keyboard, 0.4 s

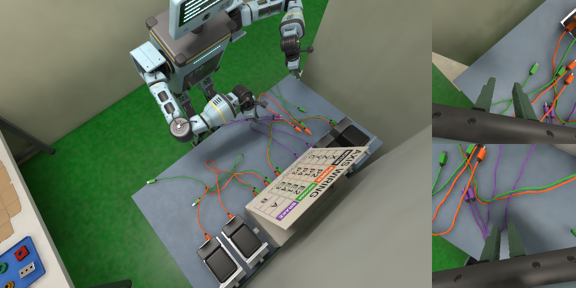R 137 1052 644, 38 92 -5, -13 0 -99, 14. L 381 1026 903, 41 91 -10, -25 0 -97, 31. Base. Camera 1198, -6 90 43, 100 7 0

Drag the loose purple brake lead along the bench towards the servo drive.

R> d38 f46 w46 q6 j1
